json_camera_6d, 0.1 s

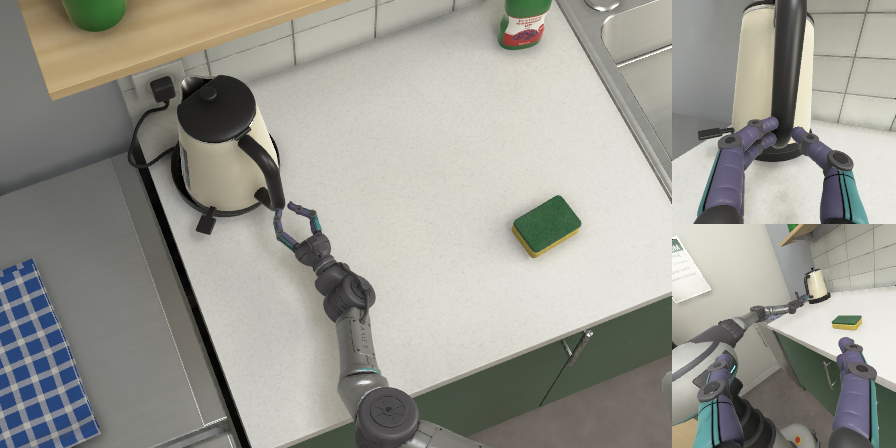R 672 155 1530, -99 -8 12, 14 -75 64, 83, tips 0 -50 96, 8 49 97, -8 49 97. L -77 -19 1740, -57 -78 26, 82 -52 22, 11, tips 0 12 96, 8 -10 97, -8 -11 97. Camera 2589, -1 -40 -91
{"right": {"position": [0.672, 0.155, 1.530], "rotation": [-0.039, -0.653, -0.756, 0.137, -0.753, 0.643], "gripper": 0.083, "thumb": [0.000, -0.050, 0.096], "index": [0.008, 0.049, 0.097], "middle": [-0.008, 0.049, 0.097]}, "left": {"position": [-0.077, -0.019, 1.740], "rotation": [0.042, -0.338, -0.940, 0.822, -0.523, 0.225], "gripper": 0.011, "thumb": [0.000, 0.012, 0.096], "index": [0.008, -0.010, 0.097], "middle": [-0.008, -0.011, 0.097]}}

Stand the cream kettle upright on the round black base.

{"right": {"position": [0.672, 0.155, 1.530], "rotation": [-0.039, -0.653, -0.756, 0.137, -0.753, 0.643], "gripper": 0.083, "thumb": [0.000, -0.050, 0.096], "index": [0.008, 0.049, 0.097], "middle": [-0.008, 0.049, 0.097]}, "left": {"position": [-0.063, -0.006, 1.724], "rotation": [0.041, -0.337, -0.941, 0.822, -0.523, 0.224], "gripper": 0.027, "thumb": [0.000, 0.021, 0.096], "index": [0.008, -0.021, 0.096], "middle": [-0.008, -0.020, 0.097]}}
